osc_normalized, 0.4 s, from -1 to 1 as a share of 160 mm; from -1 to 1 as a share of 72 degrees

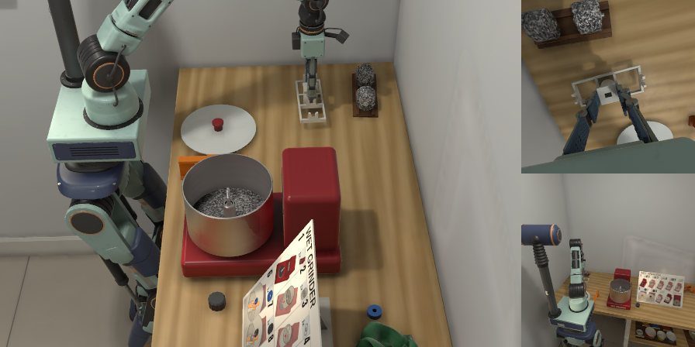R 533 187 92, 0 0 -100, 4 -100 0, 38. Base. Camera 421 -1517 1453, -1 71 -71, 100 -1 -3

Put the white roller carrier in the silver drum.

[-0.179, -0.362, 0.398, 0.001, -0.001, -0.006, 1.00, 0.000, 0.000, 0.000]
